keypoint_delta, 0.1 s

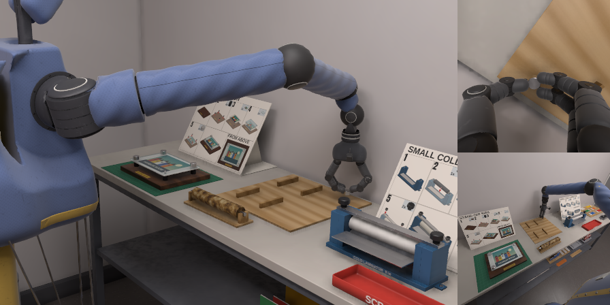R 405 724 1981, 0 100 0, -97 0 25, 12, tips 0 -20 159, 15 15 160, -15 16 161. Camera 766, 0 29 96, 100 -1 0

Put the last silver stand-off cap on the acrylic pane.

R456479511489499504512499491t500504499i500497499m500496498
